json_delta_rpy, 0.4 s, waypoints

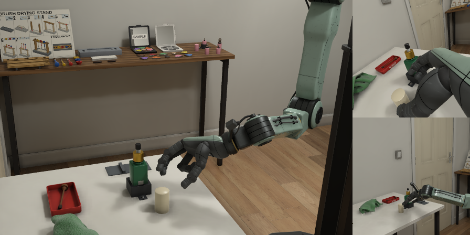R 583 291 91, 66 43 -62, 56 -83 3, 76, tips 20 9 148, 31 104 150, 8 104 150, -13 48 80. Camera 720 1358 685, -12 -92 -37, -99 12 2

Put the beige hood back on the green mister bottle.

{"arm": {"position": {"x": 7.1, "y": 9.0, "z": -30.4}, "rotation": {"roll": 3.6, "pitch": -2.7, "yaw": 1.7}, "thumb": {"thumb_x": 0.0, "thumb_y": 2.0, "thumb_z": 0.0}, "index": {"index_x": 0.0, "index_y": -2.1, "index_z": 0.0}, "middle": {"middle_x": 0.0, "middle_y": -1.6, "middle_z": 0.0}, "ring": {"ring_x": 0.0, "ring_y": -0.1, "ring_z": 0.4}}}
